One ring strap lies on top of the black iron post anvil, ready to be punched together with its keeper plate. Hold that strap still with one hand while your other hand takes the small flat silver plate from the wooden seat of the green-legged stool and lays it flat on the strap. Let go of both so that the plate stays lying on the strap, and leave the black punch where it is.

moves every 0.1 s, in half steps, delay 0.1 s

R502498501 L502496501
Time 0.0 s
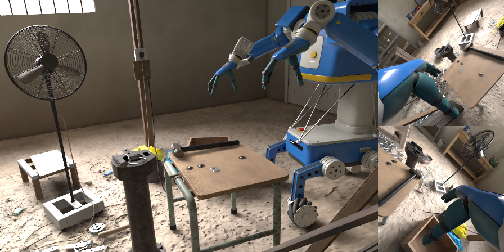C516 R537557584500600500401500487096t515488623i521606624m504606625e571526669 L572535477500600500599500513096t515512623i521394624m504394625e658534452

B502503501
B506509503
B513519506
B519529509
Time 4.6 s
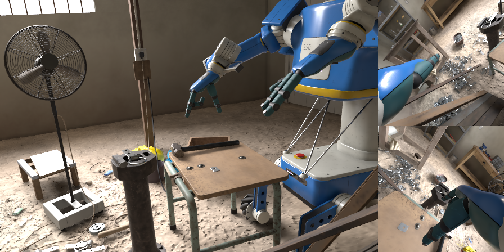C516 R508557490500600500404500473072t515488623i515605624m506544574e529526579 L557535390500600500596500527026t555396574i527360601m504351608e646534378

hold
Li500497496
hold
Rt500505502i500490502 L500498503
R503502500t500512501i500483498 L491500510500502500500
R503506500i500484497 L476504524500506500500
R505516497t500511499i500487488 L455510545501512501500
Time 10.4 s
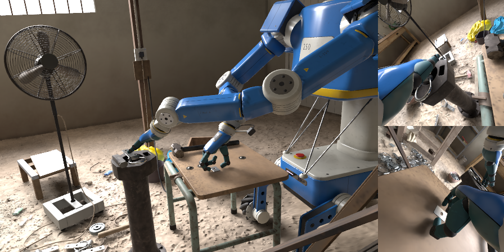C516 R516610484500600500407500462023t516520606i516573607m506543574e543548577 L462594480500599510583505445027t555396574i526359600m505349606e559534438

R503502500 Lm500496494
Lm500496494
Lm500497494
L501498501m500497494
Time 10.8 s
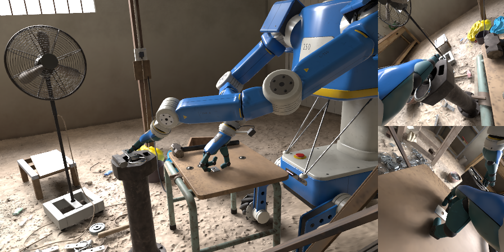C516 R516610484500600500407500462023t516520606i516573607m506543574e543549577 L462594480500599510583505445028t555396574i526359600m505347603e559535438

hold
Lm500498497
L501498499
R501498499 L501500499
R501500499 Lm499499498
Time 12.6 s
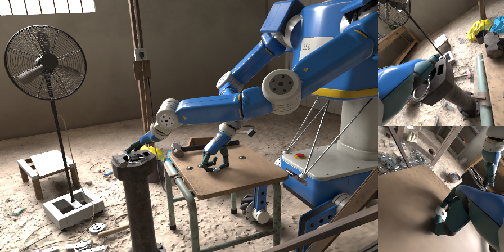C516 R516611484500600500407500462013t517526606i518564607m506543574e543549577 L462595480500599510583506445029t555396574i526359600m504346600e559534439

Ri501495500
Lm500502502
R500500500i500496500 Lm500503503
Ri500496501
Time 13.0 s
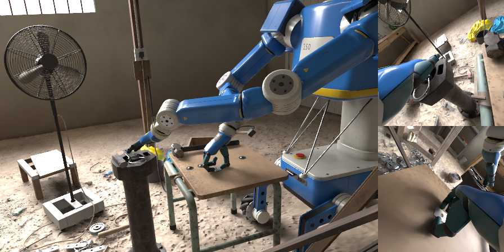C516 R516611484500600500407500462014t516522606i518559607m506543574e543549577 L462595480500599511583506445029t555396574i526359600m504346601e559535439

Ri499500500 L503500500i500498497m500503503
Rt500503499i500499499m500500499 Lm500503504
Rt501505499i501498499m500500497
R501500501t501504499
Rm500500497
Rt500502499i500496498m500500497
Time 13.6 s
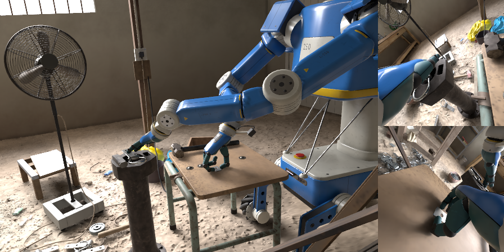C516 R516610484500600500407500462012t517524607i519560608m506543571e543549577 L462595480500599511583506445029t555396574i526359601m504346601e559535439

Rm500500497 Lm501504504
hold
R500494500m500500497 Lm501504504
R500488500 Lm501504505
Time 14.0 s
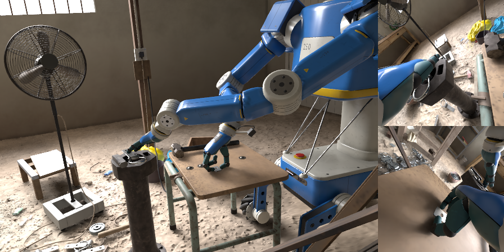C516 R516610484500600500407500462012t517525607i518560608m506543568e543549577 L462595480500599511583506445028t555396574i526359601m504346601e559535439

R500480500 L503500500
R500472500m500501498
R495464506
R487458518500498500500
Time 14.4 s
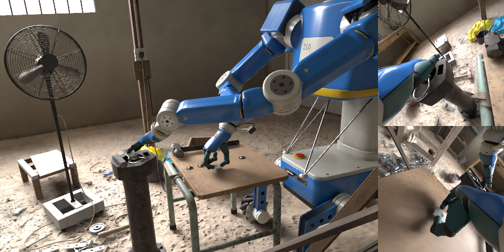C516 R516606484500600500407500462013t517525607i518560608m506544565e542547578 L462595480499599511583506445028t555396574i526359601m505346602e559535439

R468452536
R448444553500496500500e480446552 Lm500504504
R430442564500496500500e481434558
R419448567500496500500e485434556
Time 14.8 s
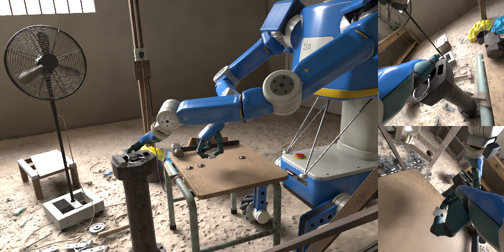C516 R510598491500600500408500461013t517525607i518560608m506545565e540541584 L462595480499599511583507445028t555396574i526359601m504346602e559535439

R412454563500496500500e490440547
R406462561500496500500e489444536
R403468555500496500500
R397472553501496501500
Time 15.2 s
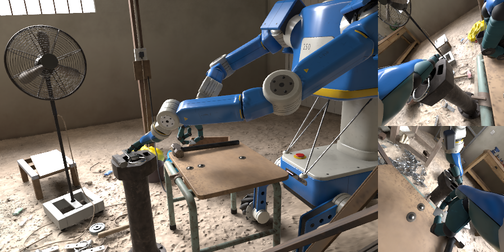C516 R492589504500600500409500458013t517525607i518560608m506545565e538528594 L462595480499599511583507445028t555396574i526359601m504346601e559535439

R395476546501496501500 Lm501504505
R393480542500496500500t499501498
R390484533500496500500
R388486524499496501500
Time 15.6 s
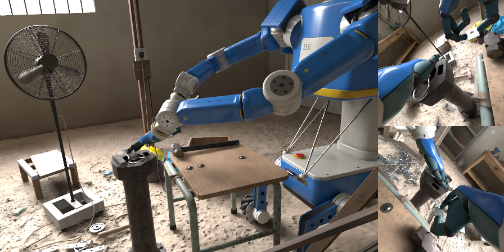C516 R468584515500600500411500455013t517524607i518560608m506545565e533520594 L462595480499599511583507445028t555396574i526359601m504346602e560535439

R387490510500496503500 Lm500503504
R386494495501496501500 Lm500504504
R392500474501496501500 Lm500505505
R402506448500496500500 Lm501506506
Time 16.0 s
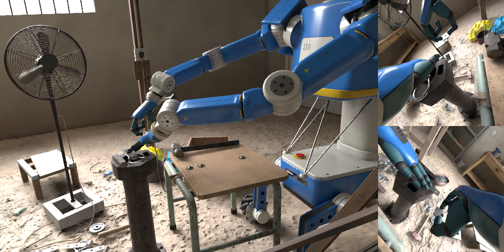C516 R444583516500600500412500452013t517524606i518560608m506545565e526519579 L462595480499599511583507445028t555396574i526359601m504346602e560535438

R431510428500496503500 Lm501504504
R467512417
R494512425501498501500
R507508447501498501500 L503498500m500504504
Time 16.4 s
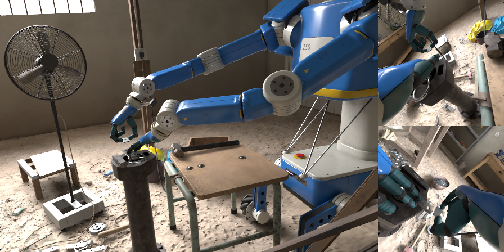C516 R432586502500600500413500451013t517524606i518560608m506545565e522520555 L462595480499599511583507445028t555396574i526359601m505346602e560535439

R510504471
L503500500
R504498496 Lm500504504
R503498500
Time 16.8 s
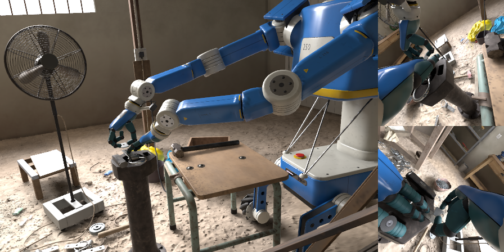C516 R433587497500600500414500450013t517524606i518560608m506545565e522520553 L462595480499599511583506445028t555396574i526359600m504347602e559535439

hold
R504502501 Lm500505505
R510510501 Lm500504505
R513518501
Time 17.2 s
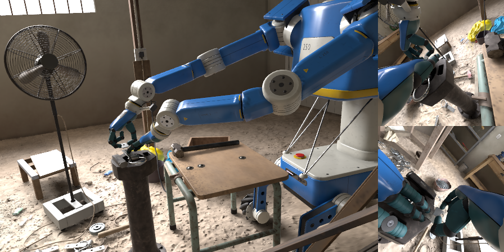C516 R434587497500600500413500450013t517524606i518560608m506545565e522521554 L462595480499599511583507445028t555396574i526359600m505347602e559535439

R510522501 Lm500505506
R506518500 L504500498m500504505
R501512499500498500500
R501506499
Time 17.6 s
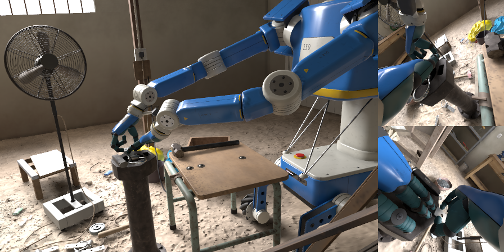C516 R435592497500600500414500450013t517524606i518560608m506545565e523523553 L462595480499599511583507445028t555396574i526359600m504347602e560535439

Lm500503503
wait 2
Rt499501500i500498499 Lm500504504
Rt500501500i500499500
Rt500498500i500502500
Rt500495501i500504500
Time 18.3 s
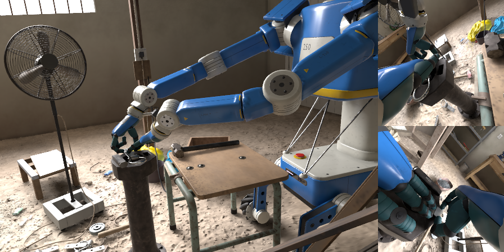C516 R435592497500600500414500449013t517524606i518560608m506545565e523523553 L462595480500599511583506445028t555396574i526359600m504347602e559535439

Rt499493501i499512500m500499502
Rt500497500m500499505
Rt500503499i499506500m500499507
Rm500500506
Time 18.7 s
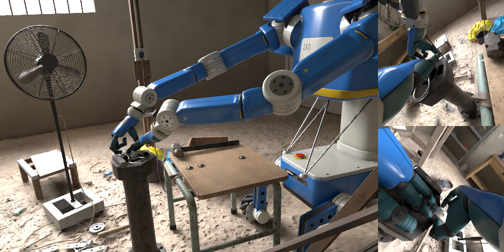C516 R435593497500600500414500449024t516518607i517571608m506543568e523523553 L462595480499599511583506445028t555396574i526359600m504347602e559535439

R503490500t500501500i499501500m500500504
R503482500m500500503
R502466504 L504492498
R502448513i500501500 L504480498
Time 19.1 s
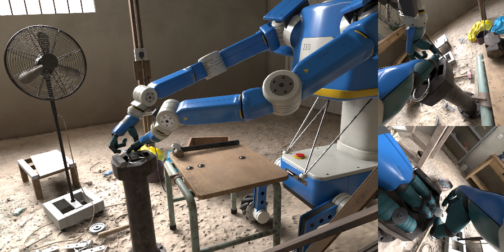C516 R435591497500600500414500449022t516521607i517572608m506543574e523522555 L462595480500599511583506445028t555396574i526359600m504347602e559535438

R504432525 L511454494
R507426541 L522426485m500501502
R509428556 L541412472m500498498
R511438569 L557418463m500497497
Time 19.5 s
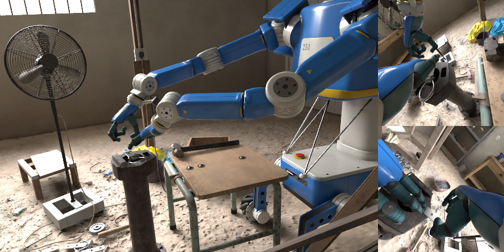C516 R435578503499600500414500449022t516521607i517573608m506543574e522517567 L465585478500599510583505445027t555396574i526359600m504349605e563537429

R511456566 L557438463
R509474550e507482544 L545460470m500498498
R506486527e503486521 L526480483
R502492510e499492504
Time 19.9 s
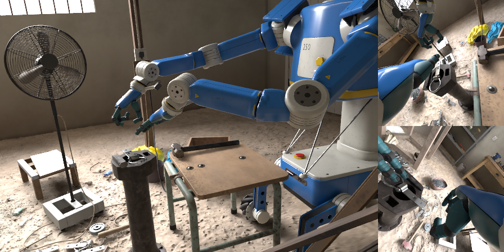C516 R437570515499600500414500449022t516521607i517573608m506543574e524513578 L475575472500599510583506445029t555396574i526359600m504346602e569540418

Re498502496
hold
hold
hold
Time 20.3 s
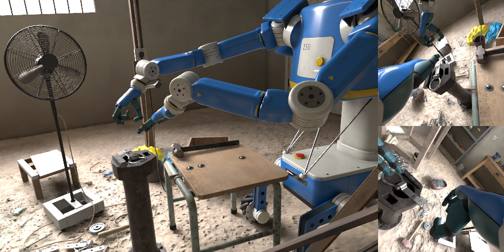C516 R437570515500600500414500449022t516521607i517573608m506543574e524513578 L476574471501599510583505445029t555396574i526359600m504346602e569540418

hold
hold
hold
hold
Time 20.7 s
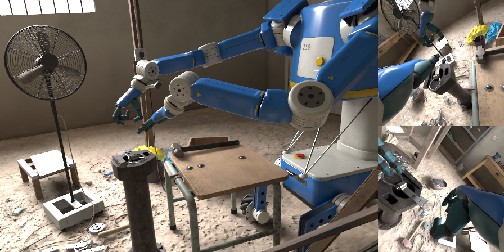C516 R437570515500600500414500449022t516521607i517573608m506543574e524513578 L476574471501599510583505445029t555396574i526359600m504346602e569540418

hold
hold
hold
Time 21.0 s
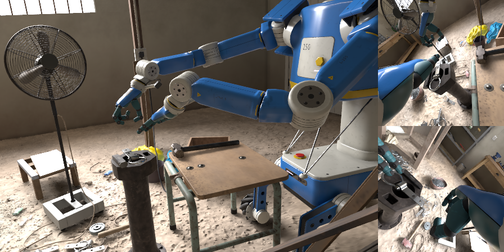C516 R437570515500600500414500449022t516521607i517573608m506543574e524513578 L476574471501599510583505445029t555396574i526359600m504346602e569540418

hold
hold
hold
hold
hold
hold
hold
hold
hold
hold
Li500499499
hold
Li500498497
Li500499498
hold
Li500500499
hold
Li500499499
Li501496495
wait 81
Li500498497
hold
hold
hold
hold
hold
hold
hold
hold
hold
hold
hold
hold
hold
hold
hold
hold
hold
hold
hold
hold
hold
hold
hold
hold
hold
hold
hold
hold
hold
hold
hold
hold
hold
hold
hold
hold
hold
hold
hold
hold
hold
hold
done
